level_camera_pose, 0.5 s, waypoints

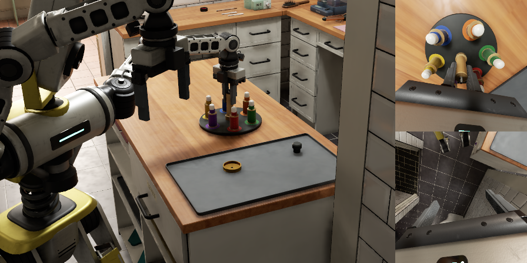R -84 416 1002, 0 100 0, 60 0 80, 110. L 74 759 1828, 0 100 0, 70 0 -71, 23. Base. Camera 848, -2 43 90, 100 5 0
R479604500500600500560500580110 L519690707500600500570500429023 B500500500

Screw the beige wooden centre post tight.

L519689707500600500588500452033
